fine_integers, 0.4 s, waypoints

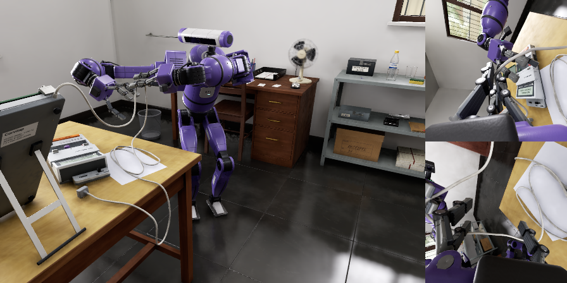R 518 -466 986, 47 69 -54, -34 -42 -84, 108. L 569 -423 1101, -47 -86 -17, -33 35 -88, 0. Camera 1815 -473 1376, -88 26 -40, 28 96 1
51830,-46622,98629,-20504,6787,-3262,10843,56907,-42282,110124,-293,-20256,15109,15

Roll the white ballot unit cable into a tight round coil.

54395,-43276,94510,-20925,5299,-2860,10842,56865,-42206,110185,-301,-20238,15105,0
